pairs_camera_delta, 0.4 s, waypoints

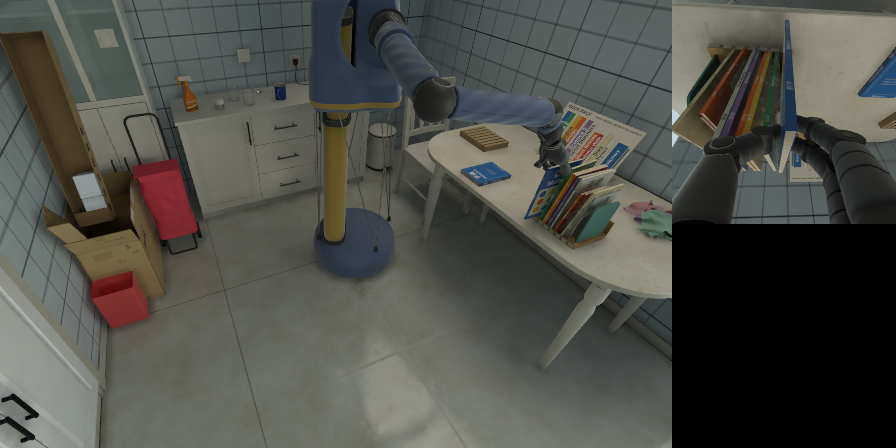R 877 -212 1414, 55 41 73, -41 -63 66, 3, tips 0 -12 176, 15 13 177, -15 13 178. Base. Camera 1754, 1 -77 -64

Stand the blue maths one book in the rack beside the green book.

position x=+1 y=+10 z=+9 rotation rx=+0.0 ry=+0.2 rz=+0.2 grip=-2 thumb thumb_x=+0 thumb_y=+19 thumb_z=-9 index index_x=+0 index_y=-15 index_z=-6 middle middle_x=+0 middle_y=-17 middle_z=-8 | base forward=+0 left=+0 turn_left=+0.0
